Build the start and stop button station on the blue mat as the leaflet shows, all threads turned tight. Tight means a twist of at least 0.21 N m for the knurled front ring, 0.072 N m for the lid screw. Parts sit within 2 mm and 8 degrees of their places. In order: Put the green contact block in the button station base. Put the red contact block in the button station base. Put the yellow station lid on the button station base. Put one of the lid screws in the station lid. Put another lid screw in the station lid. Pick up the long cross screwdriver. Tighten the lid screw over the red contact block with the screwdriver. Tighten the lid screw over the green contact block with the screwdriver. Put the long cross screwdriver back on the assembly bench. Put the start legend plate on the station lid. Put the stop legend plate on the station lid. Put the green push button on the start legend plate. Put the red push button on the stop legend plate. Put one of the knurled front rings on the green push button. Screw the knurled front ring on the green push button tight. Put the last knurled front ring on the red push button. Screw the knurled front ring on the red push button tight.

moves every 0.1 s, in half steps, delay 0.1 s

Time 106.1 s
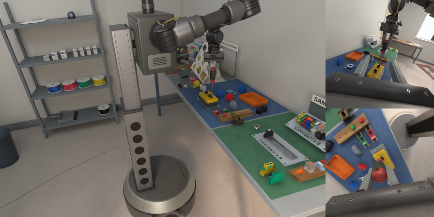C529 R567621563499600500400499495032e591526513 L542616616557506418418500443054e463575709

R500500500500384500500
R500498500500386500500
R502498499500384500500e493484508
R502500499500384500500
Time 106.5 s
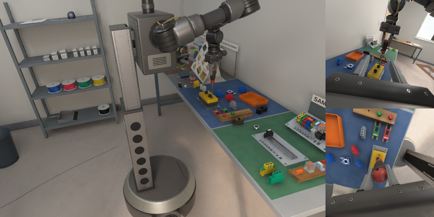C529 R567621563499600499433498426032e590523514 L542616616557506418418500443054e463575709

R499500498500384500500
R499500498500384500500e493486508
R499500498500384500500
R500500500500382500500
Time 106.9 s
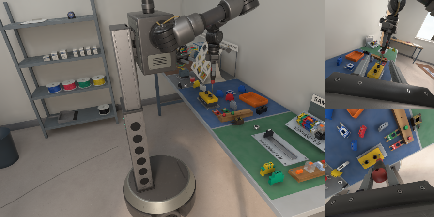C529 R567621563499600499506499400032e589521515 L542616616557506418418500443054e463575709

R500500500500384500500
R502500499500392500500e493486508
R502504499500428500500
R502510499500476500500
